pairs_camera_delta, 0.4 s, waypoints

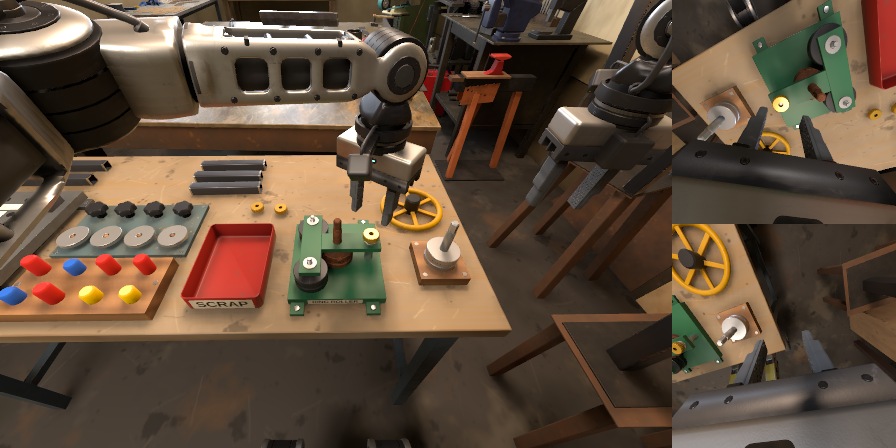R 323 -39 389, 0 70 72, 99 7 -7, 50. L 58 -23 433, 0 70 72, -81 -43 41, 46. Base. Head 0 46. Camera 1233, 0 -70 -72

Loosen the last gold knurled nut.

R: position x=-1 y=-1 z=+0 rotation rx=+0.1 ry=+0.0 rz=-0.1 | L: position x=+4 y=+15 z=+12 rotation rx=-0.2 ry=+16.1 rz=+16.5 | base forward=+0 left=+0 turn_left=+0.0 | head pan=+0.1 tilt=-0.2
